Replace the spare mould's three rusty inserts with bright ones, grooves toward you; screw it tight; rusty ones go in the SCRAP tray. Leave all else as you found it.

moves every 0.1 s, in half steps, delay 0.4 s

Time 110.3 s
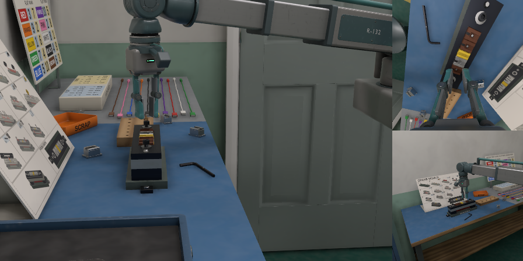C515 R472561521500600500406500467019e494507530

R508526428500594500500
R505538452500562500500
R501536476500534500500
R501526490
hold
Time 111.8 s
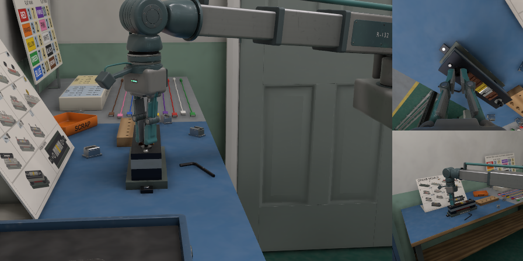C515 R474567498500600500426500567011e495512511

R500496500
R502496500500492500500
R502498500500454500500
R502500500500410500500
R500500498500376500500
R500500498500360498500
R502500498500354498500
R502500500500354498500
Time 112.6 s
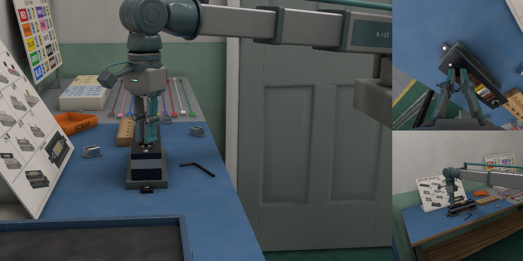C515 R474566498499600500419499558010e495512511

R502500500500352500500
R502500500500354500500
R502498500500366500500
R502498498500384498500
R502498498500422498500
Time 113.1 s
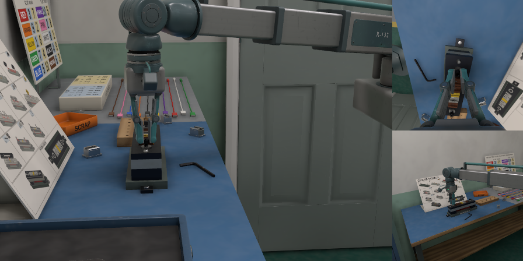C515 R473566498500600500406500467010e495512511

hold
R502500500500484500500
hold
hold
R500500500
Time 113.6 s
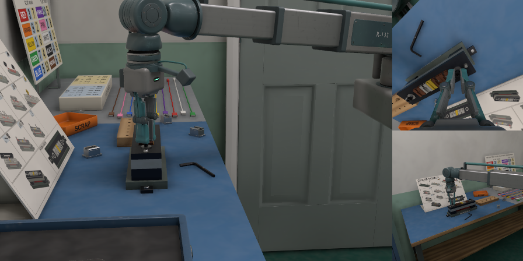C515 R474566497500600500459500409010e495512511

R502500500500500500510
R502500500500500500509
hold
hold
R498490508500512500540
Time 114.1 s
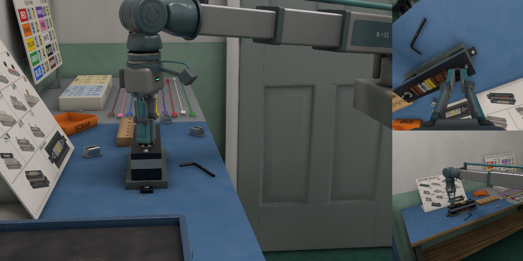C515 R474566497500600500462500407011e495512511

R497474520500534500540
R496470540500566500540
R495484560500598500540
R494502576500620500538
R493514582500632500500
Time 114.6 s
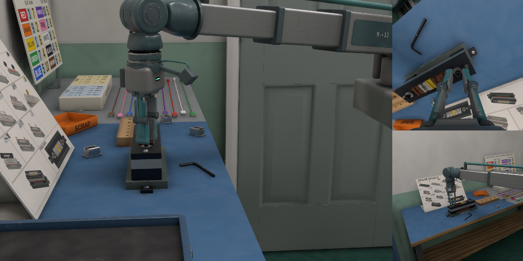C515 R474566498500600500460500409022e495512511

R494528574500620500500
R495544558500596500500
R496552538500562500500
R497548520500534500500
R500532508500514500460
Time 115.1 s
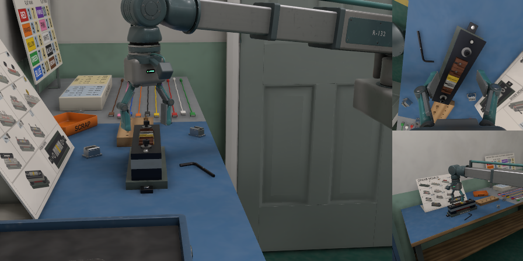C515 R473565512500600500406500465075e494511524

R502516502500504500460
R500506500500500500460
R500502500500500500460
R502502498500500500460
R502502498500500500490
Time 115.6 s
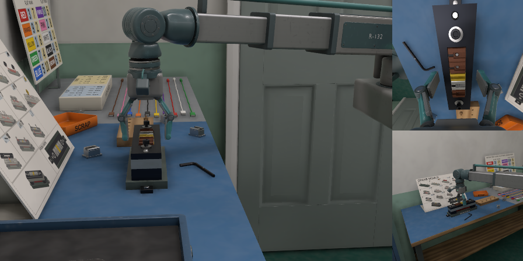C515 R472573517500600500400500492069e494518529

R502502500500500500490
R502502500500500500490
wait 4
R502496498
R502490498
R502486498
R502480500
hold
hold
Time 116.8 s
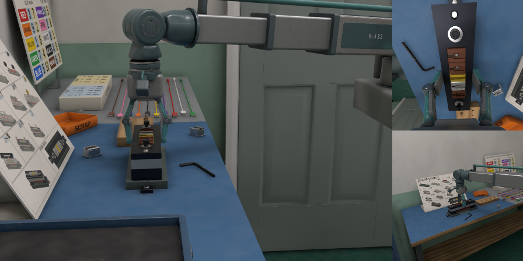C515 R472573517500600500400500492058e494518529

hold
R502494498
R502500498
R502506498
R502510500
hold
